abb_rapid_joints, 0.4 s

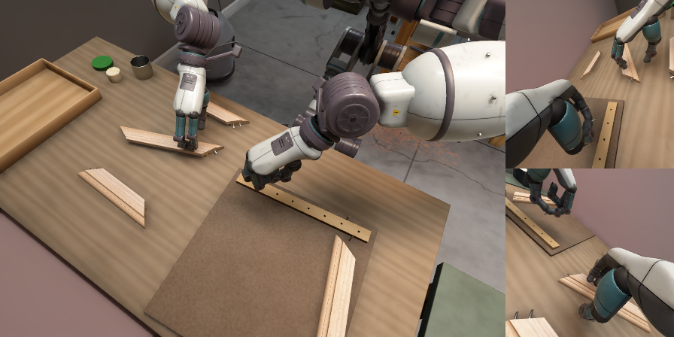R joints 138 65 -105 122 61 -52 49, 724 -223 37, 11 3 -99, 94 32 12, 52, tips 21 22 153, 30 94 155, 6 94 154. L joints 150 37 -114 103 92 -45 24, 777 27 81, -1 4 -100, -72 69 3, 0, tips 24 -49 133, 28 -66 136, 9 -56 78. Torso joints 293. Base. Camera 1097 162 640, -49 -28 -83, -53 85 3
T_ROB_R: MoveAbsJ [138.1,65.3,-104.5,121.8,61.1,-52.1,49.4], vmax, fine, tool0;
T_ROB_R: g_MoveTo 52.3;
T_ROB_R: Set_thumb [21.3,21.6,153.3];
T_ROB_R: Set_index [29.8,94.2,154.7];
T_ROB_R: Set_middle [5.7,94.4,154.5];
T_ROB_L: MoveAbsJ [149.7,36.8,-114.1,103.1,92.2,-44.6,23.9], vmax, fine, tool0;
T_ROB_L: g_MoveTo 0.0;
T_ROB_L: Set_thumb [23.9,-48.9,133.4];
T_ROB_L: Set_index [28.3,-65.7,135.7];
T_ROB_L: Set_middle [8.5,-55.9,78.3];
Set_torso [292.7];
Set_base [0.0,0.0,0.0];

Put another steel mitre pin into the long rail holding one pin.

T_ROB_R: MoveAbsJ [137.1,63.7,-106.1,119.6,63.9,-53.2,47.4], vmax, fine, tool0;
T_ROB_R: g_MoveTo 51.1;
T_ROB_R: Set_thumb [21.4,21.5,153.3];
T_ROB_R: Set_index [28.8,87.3,154.6];
T_ROB_R: Set_middle [6.8,98.3,157.4];
T_ROB_L: MoveAbsJ [148.7,25.4,-114.2,98.4,90.5,-46.4,48.5], vmax, fine, tool0;
T_ROB_L: g_MoveTo 0.6;
T_ROB_L: Set_thumb [27.3,-66.6,122.9];
T_ROB_L: Set_index [31.4,-49.5,124.7];
T_ROB_L: Set_middle [8.5,-55.9,79.1];
